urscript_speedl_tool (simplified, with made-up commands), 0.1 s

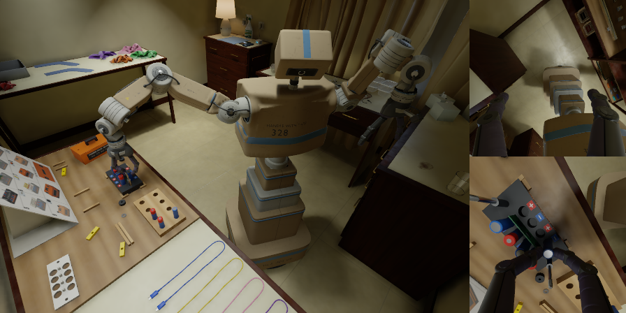R -432 675 701, 1 100 0, 99 -1 12, 12, tips 0 -14 145, 0 15 146. L 507 443 643, 0 100 0, -97 0 -25, 126, tips 0 75 146, 0 -74 147. Base. Camera 1556, 1 64 77, 100 -2 0

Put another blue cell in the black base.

right: speedl(in_tool([0.000, 0.000, 0.000, 0.00, 0.00, 0.00]), a=5)
right: rq_move(243)
right: set_thumb([0.000, -0.187, 0.088])
right: set_index([0.000, 0.289, 0.139])
left: speedl(in_tool([0.000, 0.000, 0.000, 0.00, 0.00, 0.00]), a=5)
left: rq_move(0)
left: set_thumb([0.000, 0.000, 0.000])
left: set_index([0.000, 0.000, 0.000])
set_base([0.000, 0.000, 0.00])
